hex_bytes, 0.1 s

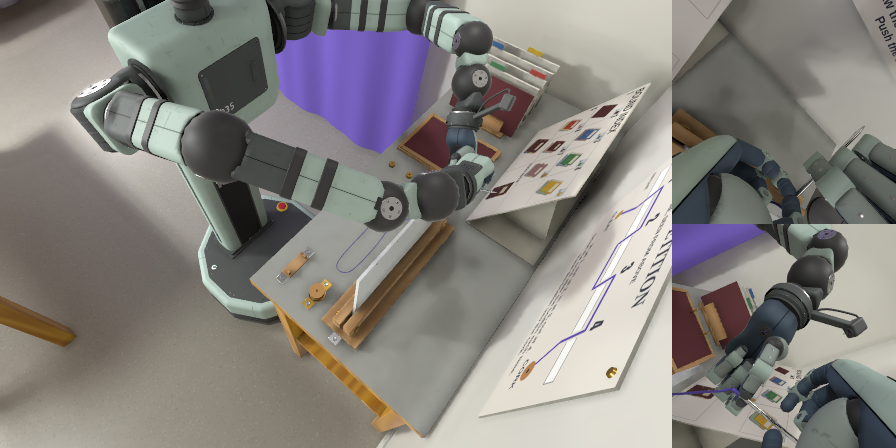R 247 559 402, 44 89 11, 49 -34 81, 10, tips 14 23 90, 14 56 92, 5 36 62, -9 34 55. L 217 577 415, -50 8 -86, -43 -89 16, 0, tips 15 -32 90, 17 -42 92, 5 -37 58, -9 -35 52. Base. Camera 1620, 0 86 51, 100 0 0

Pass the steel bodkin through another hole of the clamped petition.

80E7D07AB7E8841860DF2800800800800800800800800800800800800800800800800800800FFF800800800800800800800800800800800800800800800
